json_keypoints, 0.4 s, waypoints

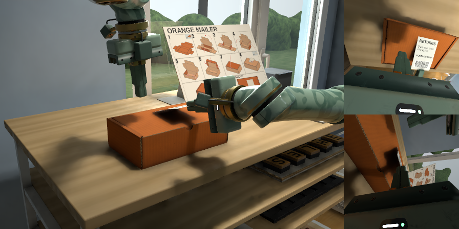R 481 78 113, 96 -8 -26, 26 -2 97, 0. L 563 165 145, -2 -11 -99, -8 -99 11, 0. Base. Camera -29 582 322, 72 -62 -31, -65 -76 0
{"right": {"points": [365.7, 87.4, 143.5, 478.7, 78.1, 103.0, 483.8, 77.6, 122.4]}, "left": {"points": [565.5, 177.6, 264.5, 561.9, 155.0, 146.3, 563.5, 174.8, 144.1]}, "base": [0.0, 0.0, 0.000]}

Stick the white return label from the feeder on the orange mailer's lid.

{"right": {"points": [365.5, 87.4, 120.2, 478.5, 78.3, 79.6, 483.7, 77.8, 98.9]}, "left": {"points": [584.9, 97.1, 230.9, 582.3, 68.9, 113.8, 584.1, 90.4, 110.6]}}
